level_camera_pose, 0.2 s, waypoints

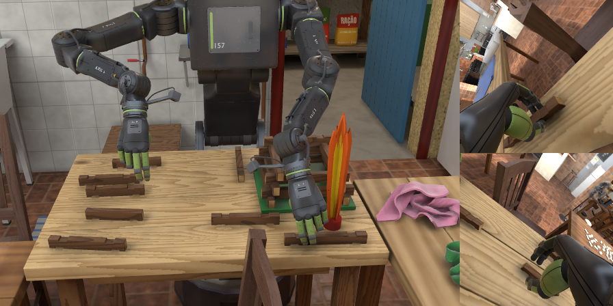R -223 614 1085, 1 100 1, 6 0 -100, 31, tips 14 24 124, 23 70 125, 6 69 125, -10 40 66, -21 39 60. L 176 710 941, 24 97 1, -4 0 100, 17, tips 15 -31 124, 24 -62 125, 6 -63 125, -10 -40 66, -21 -39 60. Base. Camera 733, 0 46 89, 100 1 0
R444654521501600501506500400031t500500500i500500500m500500500r500500500l500500500 L544677485524597501496500600017t500500500i500500500m500500500r500500500l500500500 B500500500

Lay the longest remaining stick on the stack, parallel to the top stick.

Rm500501500r500500499 L544677485524597501496500600013t500498500i500503500m500503500
